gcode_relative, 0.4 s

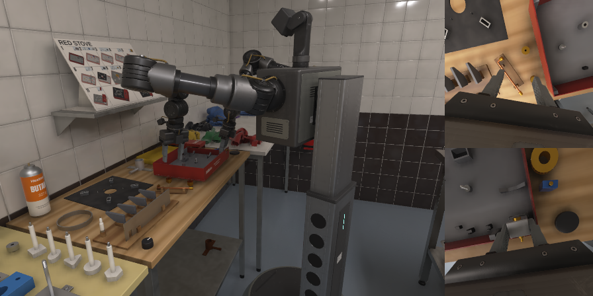R 469 7 70, 24 10 -97, 39 -92 0, 39. L 404 381 134, 16 6 -99, -14 -99 -8, 59. Camera -502 1033 513, 66 -69 -30, -73 -68 -2

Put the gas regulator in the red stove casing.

T1 G91 G1 X-0.1 Y0.2 Z-7.2 A0.0 B0.0 C0.0 S29.6
T2 G91 G1 X-0.1 Y0.1 Z0.0
